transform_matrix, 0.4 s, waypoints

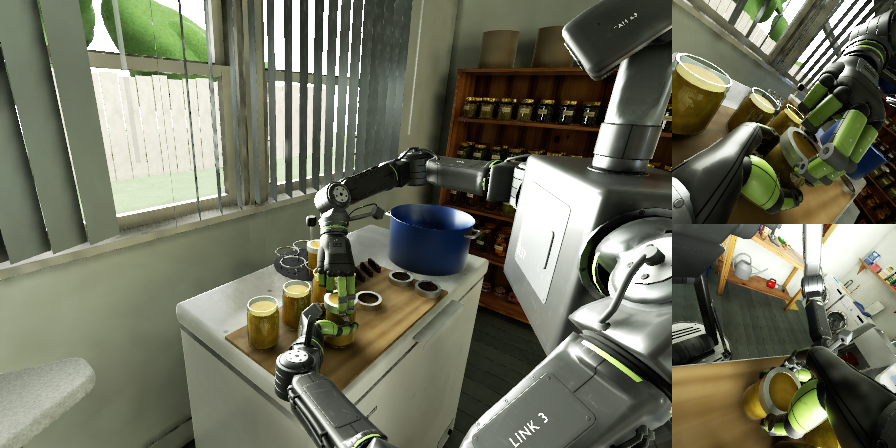R 418 -105 112, 0 0 -100, -32 95 0, 65, tips 15 9 124, 24 88 125, 7 89 125, -10 43 56, -22 42 51. L 417 -105 64, -60 -77 -22, -79 61 -1, 59, tips 15 -10 125, 21 -84 125, 4 -85 125, -13 -85 122, -28 -82 109. Base. Camera 309 562 527, 18 -92 -34, -98 -20 4
right matrix: -0.947 -0.322 -0.001 0.418 -0.322 0.947 0.002 -0.105 0.000 0.002 -1.000 0.112; gripper: 0.065; thumb: 0.015 0.009 0.124; index: 0.024 0.088 0.125; middle: 0.007 0.089 0.125; ring: -0.010 0.043 0.056; little: -0.022 0.042 0.051
left matrix: -0.139 -0.790 -0.597 0.417 -0.166 0.613 -0.772 -0.105 0.976 -0.008 -0.216 0.064; gripper: 0.059; thumb: 0.015 -0.010 0.125; index: 0.021 -0.084 0.125; middle: 0.004 -0.085 0.125; ring: -0.013 -0.085 0.122; little: -0.028 -0.082 0.109
base: 0.000 0.000 0.000

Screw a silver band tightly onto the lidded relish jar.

right matrix: -0.933 0.360 -0.001 0.417 0.360 0.933 0.000 -0.106 0.001 -0.001 -1.000 0.110; gripper: 0.050; thumb: 0.017 0.037 0.120; index: 0.022 0.073 0.125; middle: 0.006 0.073 0.123; ring: -0.010 0.042 0.057; little: -0.021 0.041 0.051
left matrix: -0.130 -0.790 -0.599 0.417 -0.162 0.613 -0.773 -0.104 0.978 -0.004 -0.208 0.065; gripper: 0.044; thumb: 0.017 -0.047 0.117; index: 0.020 -0.064 0.124; middle: 0.004 -0.071 0.123; ring: -0.012 -0.081 0.122; little: -0.028 -0.080 0.110
